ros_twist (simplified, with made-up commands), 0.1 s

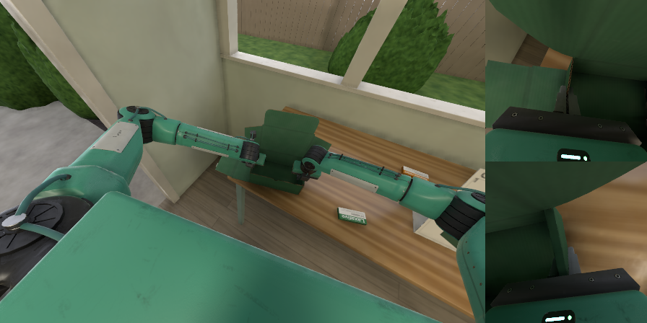R 605 -90 23, 21 1 -98, 5 -100 0, 9. L 601 143 59, 52 1 -86, 2 -100 0, 2. Base. Camera 117 27 685, 58 21 -79, 35 -94 0

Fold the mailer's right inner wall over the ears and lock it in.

right_twist: {linear: {x: 0.026, y: 0.018, z: 0.117}, angular: {x: 0.02, y: -0.01, z: 0.09}}
right_gripper: {position: 0.049}
left_twist: {linear: {x: 0.000, y: 0.000, z: 0.000}, angular: {x: 0.00, y: 0.00, z: 0.00}}
left_gripper: {position: 0.000}
cmd_vel: {linear: {x: 0.000, y: 0.000}, angular: {z: 0.00}}
